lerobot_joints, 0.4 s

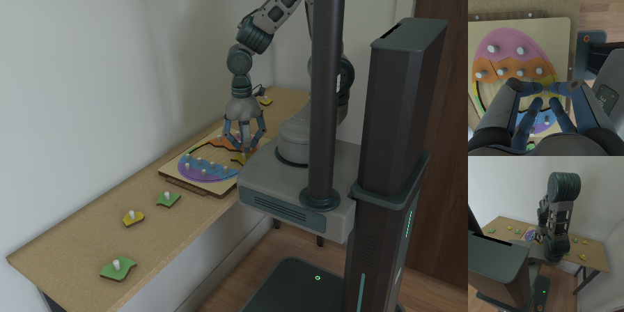R joints 86 -120 2 142 0 36 -98, 272 -27 867, 0 0 -100, -67 74 0, 24, tips 0 -21 157, 21 0 158, 0 22 158, -22 0 157. Torso joints 566. Base. Camera -339 800 1454, 53 -67 -52, -81 -58 -8
{"j1.pos": 86.2, "j2.pos": -120.5, "j3.pos": 2.1, "j4.pos": 141.8, "j5.pos": -0.2, "j6.pos": 35.8, "j7.pos": -98.0, "grip.pos": 15, "thumb_x.pos": 0.0, "thumb_y.pos": -21.4, "thumb_z.pos": 157.3, "index_x.pos": 21.5, "index_y.pos": 0.0, "index_z.pos": 157.8, "middle_x.pos": 0.0, "middle_y.pos": 21.6, "middle_z.pos": 157.5, "ring_x.pos": -21.5, "ring_y.pos": 0.0, "ring_z.pos": 157.0, "t1.pos": 566.3, "forward.pos": 0.0, "left.pos": 0.0, "turn_left.pos": 0.0}

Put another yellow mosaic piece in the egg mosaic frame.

{"j1.pos": 102.8, "j2.pos": -113.6, "j3.pos": 0.5, "j4.pos": 138.9, "j5.pos": 0.0, "j6.pos": 40.5, "j7.pos": -106.1, "grip.pos": 15, "thumb_x.pos": 0.0, "thumb_y.pos": -21.2, "thumb_z.pos": 157.3, "index_x.pos": 21.4, "index_y.pos": 0.0, "index_z.pos": 157.8, "middle_x.pos": 0.0, "middle_y.pos": 22.1, "middle_z.pos": 157.6, "ring_x.pos": -21.9, "ring_y.pos": 0.0, "ring_z.pos": 157.1, "t1.pos": 566.3, "forward.pos": 0.0, "left.pos": 0.0, "turn_left.pos": 0.0}
